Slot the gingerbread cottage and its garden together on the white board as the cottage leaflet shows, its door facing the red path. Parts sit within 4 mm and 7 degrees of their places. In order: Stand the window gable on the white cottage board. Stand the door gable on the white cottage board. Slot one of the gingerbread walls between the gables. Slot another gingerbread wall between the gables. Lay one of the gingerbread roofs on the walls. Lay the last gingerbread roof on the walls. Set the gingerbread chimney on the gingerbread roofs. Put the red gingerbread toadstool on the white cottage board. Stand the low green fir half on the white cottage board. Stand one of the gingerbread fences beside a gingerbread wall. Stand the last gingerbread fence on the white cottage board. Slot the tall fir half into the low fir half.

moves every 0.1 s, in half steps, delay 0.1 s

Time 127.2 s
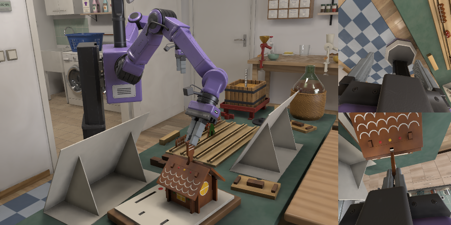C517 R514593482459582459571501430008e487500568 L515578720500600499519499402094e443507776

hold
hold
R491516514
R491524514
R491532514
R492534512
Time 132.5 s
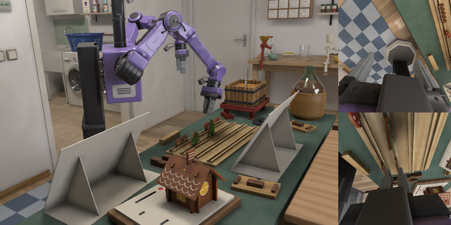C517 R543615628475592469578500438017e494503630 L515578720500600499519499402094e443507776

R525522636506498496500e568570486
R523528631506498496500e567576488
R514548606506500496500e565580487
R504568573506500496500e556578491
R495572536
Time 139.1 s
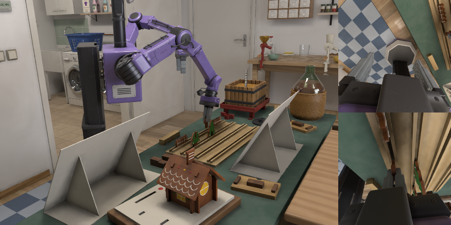C517 R545632654480594472580499439008e505520635 L515578720500600499519499402094e443507776

R476404438501502503500
R468420412
R462446391499502502500
R459466380499502502500
R457480374
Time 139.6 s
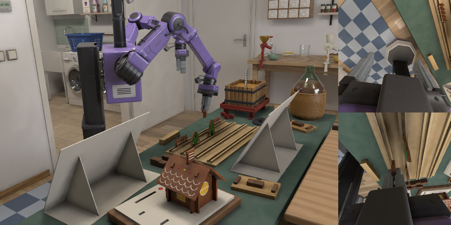C517 R540614638479594473579500439008e498502624 L515578720500600499519499402094e443507776

R455486372499504502500e497474392
R455488372
R453488373
R453488373500502500500
R453488373
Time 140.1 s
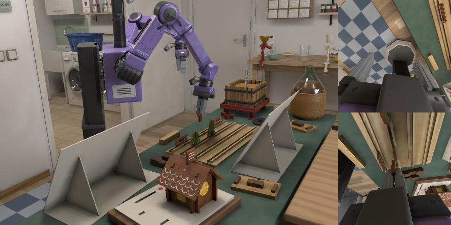C517 R532611610479594474578500437008e490492607 L515578720500600499519499402094e443507776

R452488375
R450488375497502501500
R450488375
R450486375497502501500e483510408
R448486376e484512413
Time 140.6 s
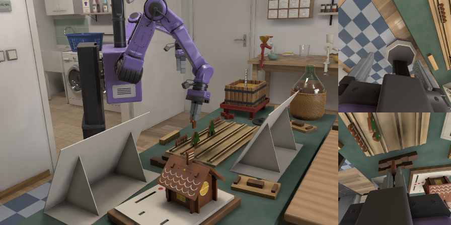C517 R523608584478594474577500436008e479487593 L515578720500600499519499402094e443507776

R446488375498502499500e493512437
R446488375497502501500e507512466
R446486373497502501500e523514482
R446484373497502501500e533518481
R445484373e544520474
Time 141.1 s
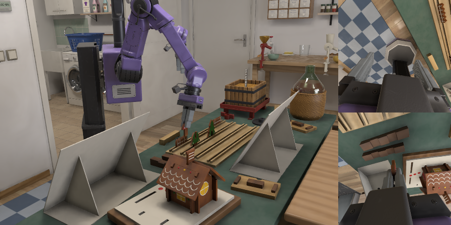C517 R512606554477594475575501434008e470484586 L515578720500600499519499402094e443507776

R443484370e553526467
R443484370496502499500e558532456
R443484372e560538444
R440484373496502501500e561542434
R436482372e563548424
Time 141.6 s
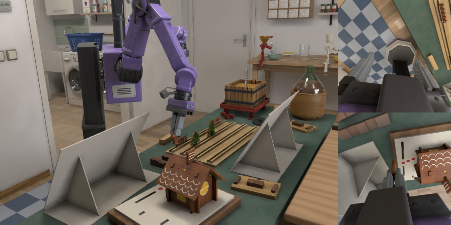C517 R501603526477594476574500433008e472485587 L515578720500600499519499402094e443507776

R437482370497502503500e563554417
R437484370e561560410
R436484372497502501500e556566405
R436484372e552572399
R436486374e543578394
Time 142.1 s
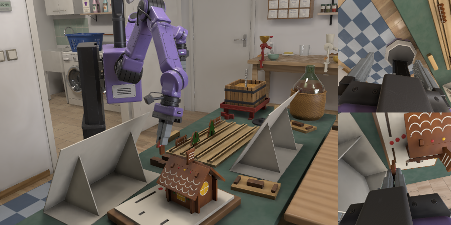C517 R490601501476594476573501431008e477490578 L515578720500600499519499402094e442507776

R439498377496502501500e535588387
R440514386e529598383
R448540401e529608385
R456564421
R469584446
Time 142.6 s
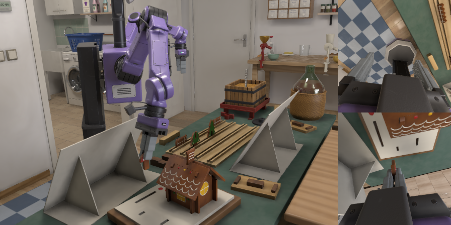C517 R479601475476594476571501430008e480500562 L515578720500600499519499402094e442507776

R479594468497500501500
R488598486
R493596496
R496582501
R497564503
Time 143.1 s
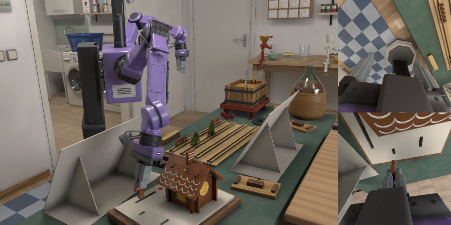C517 R474622465475594476571501430008e481514549 L515578720500600499519499402094e442507776

R497536503
R496516505
hold
hold
hold
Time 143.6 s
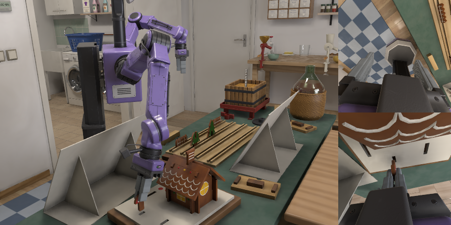C517 R474630465475594476571500429008e482519546 L515578720500600499519499402094e443507776

hold
hold
R501500504
hold
hold
R499500504
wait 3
R501508504500496500500
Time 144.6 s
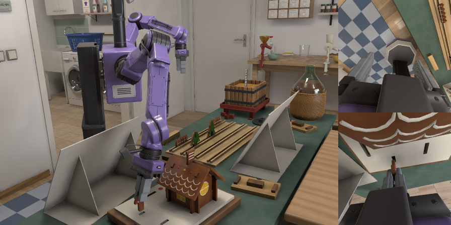C517 R474631465475594475571500429008e482519546 L515578720500600499519499402094e443507776

R503514505
R501518504
R501518504
R501516504
R500516506
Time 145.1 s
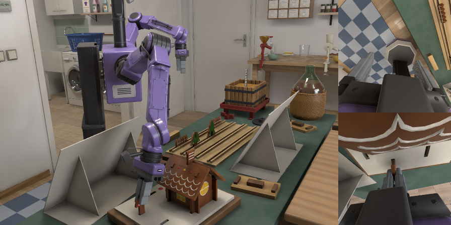C517 R474634464475594475572500430008e482521545 L515578720500600499519499402094e443507776

R500514506
R500512506
hold
R500504506
hold
hold
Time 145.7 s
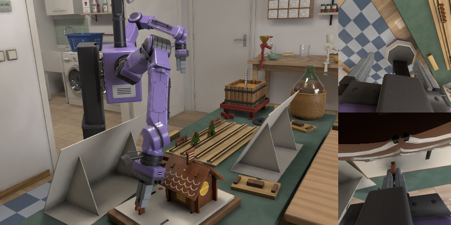C517 R474636464475594475571500430008e482523544 L515578720500600499519499402094e443507776

R500504506503498499509
hold
hold
R498500506500498500500
hold
hold
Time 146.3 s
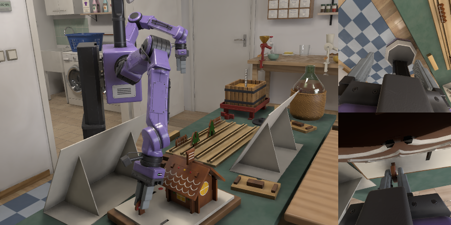C517 R474636464476594476571500430017e482523543 L515578720500600499519499402094e443507776

hold
R500500506
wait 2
R505480512
R509458518
R516428522
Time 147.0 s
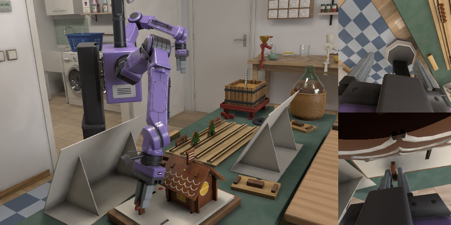C517 R474636464475594475571500430017e482522544 L515578720500600499519499402094e443507776

R517406526
R513386523
R510374522
R508368528
R509374543e515474538
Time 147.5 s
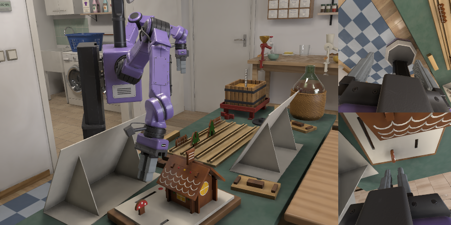C517 R478612468476594475572500430017e482508553 L515578720500600499519499402094e443507776

R520400574502498501500e526476548
R532432601503498499500e535480555
R543470621503496499500
R544498630
R545516632504496499500
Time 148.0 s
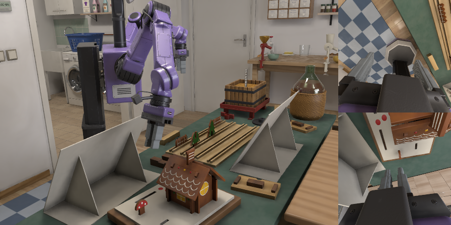C517 R484595486477594475573499431017e482494573 L515578720500600499519499402094e443507776

R545524634
R547526635504496499500
R546526637503496499500
R546524637503496497500e545520544
R546524637e543522543
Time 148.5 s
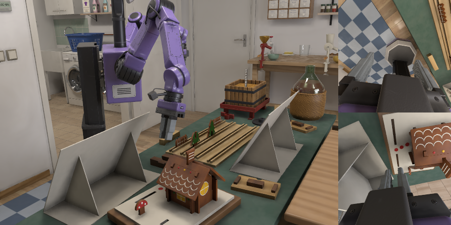C517 R495600514478594475575500433017e485490592 L515578720500600499519499402094e443507776

R546524637505496497500e541524543
R546526637e536526539
R546526637505496497500e534526536
R547526639
R547524639505496497500
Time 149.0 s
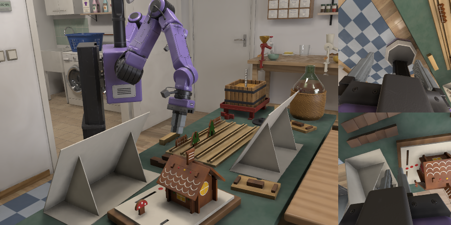C517 R505606542480595476576499435017e486490612 L515578720500600499519499402094e443507776

R549526642
R550526643507496498500
R550526644e527516496
R550524644508496496500e528508473
R550524644e533506469
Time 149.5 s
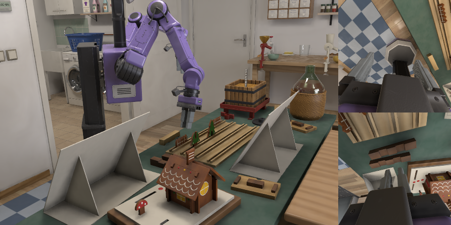C517 R515611570481595477577500437017e483493628 L515578720500600499519499402094e443507776

R550524644508496496500e543510466
R548526644e554516463
R544532636507496498500e566522458
R538540622e574532467
R523546583505498497500e578538473
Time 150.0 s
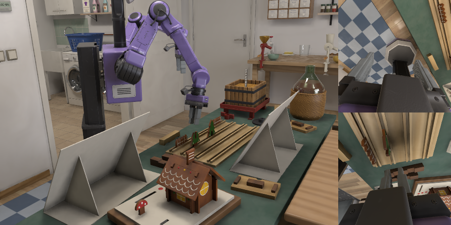C517 R525617597483596478579500439017e482493629 L515578720500600499519499402094e443507776

R509546545
R500532519
hold
hold
R497500510
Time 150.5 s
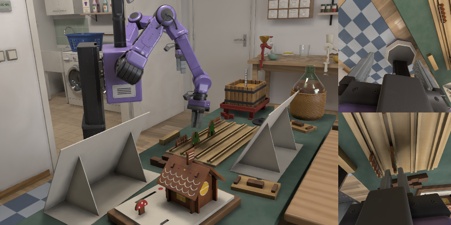C517 R527625604484596479579500439017e488498630 L515578720500600499519499402094e443507776

hold
R497498510502500501492
hold
hold
hold
hold
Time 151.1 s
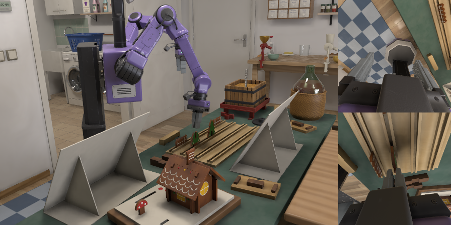C517 R527625604484597480579501439008e488497630 L515578720500600499519499402094e443507776

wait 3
R498500512
R498498514
R498498514
hold
hold
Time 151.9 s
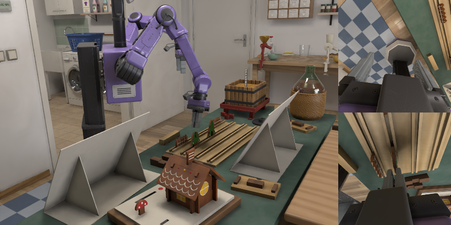C517 R527624605484597480579501439008e488497630 L515578720500600499519499402094e443507776

hold
R497498510501500498503
R497498510501500498503
R497498510501500498496
hold
hold
